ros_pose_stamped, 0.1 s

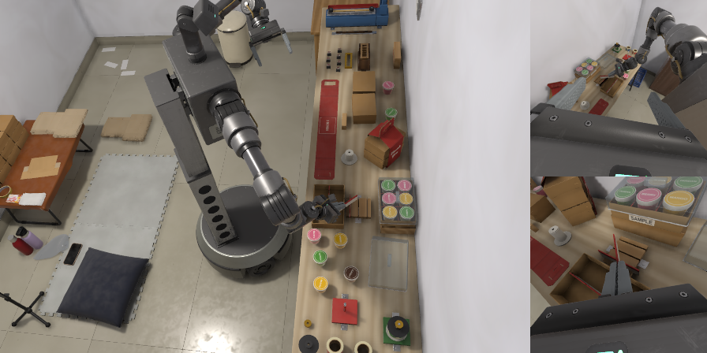R 355 -529 914, 80 15 -58, 18 -98 0, 1. L 311 -98 1378, -3 -87 -50, -99 10 -11, 110. Camera -107 -1326 2461, 13 57 -81, 91 -39 -13
right_pose: {position: {x: 0.3546, y: -0.5286, z: 0.9137}, orientation: {x: -0.885, y: -0.081, z: -0.457, w: 0.042}}
right_gripper: {position: 0.0014}
left_pose: {position: {x: 0.3109, y: -0.0978, z: 1.3783}, orientation: {x: 0.559, y: -0.660, z: 0.372, w: 0.337}}
left_gripper: {position: 0.1100}

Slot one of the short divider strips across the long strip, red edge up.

right_pose: {position: {x: 0.3416, y: -0.5185, z: 0.9153}, orientation: {x: -0.888, y: -0.002, z: -0.461, w: 0.001}}
right_gripper: {position: 0.0000}
left_pose: {position: {x: 0.3108, y: -0.0978, z: 1.3783}, orientation: {x: 0.559, y: -0.660, z: 0.372, w: 0.337}}
